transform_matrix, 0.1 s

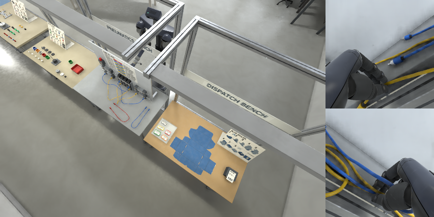R 483 -166 852, 53 -1 -85, 85 0 53, 2, tips 15 38 125, 22 54 126, 5 55 124, -12 51 122, -28 52 109. L 482 147 851, 53 0 -85, -85 1 -53, 3, tips 16 -38 126, 21 -55 127, 4 -58 125, -13 -49 122, -28 -51 109. Base. Camera 1400 986 2604, -36 -20 -91, -56 83 4
right matrix: 0.007 0.849 0.528 0.483 1.000 -0.005 -0.006 -0.166 -0.003 0.528 -0.849 0.852; gripper: 0.002; thumb: 0.015 0.038 0.125; index: 0.022 0.054 0.126; middle: 0.005 0.055 0.124; ring: -0.012 0.051 0.122; little: -0.028 0.052 0.109
left matrix: -0.010 -0.848 0.530 0.482 -1.000 0.008 -0.005 0.147 0.000 -0.530 -0.848 0.851; gripper: 0.003; thumb: 0.016 -0.038 0.126; index: 0.021 -0.055 0.127; middle: 0.004 -0.058 0.125; ring: -0.013 -0.049 0.122; little: -0.028 -0.051 0.109
base: 0.000 0.000 0.000

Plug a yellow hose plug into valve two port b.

right matrix: 0.007 0.849 0.528 0.485 1.000 -0.004 -0.006 -0.165 -0.003 0.528 -0.849 0.864; gripper: 0.000; thumb: 0.017 0.062 0.116; index: 0.021 0.041 0.121; middle: 0.005 0.054 0.123; ring: -0.013 0.050 0.122; little: -0.028 0.053 0.109
left matrix: -0.010 -0.848 0.530 0.485 -1.000 0.008 -0.005 0.146 0.000 -0.530 -0.848 0.863; gripper: 0.000; thumb: 0.018 -0.065 0.115; index: 0.020 -0.041 0.121; middle: 0.004 -0.052 0.122; little: -0.027 -0.051 0.109
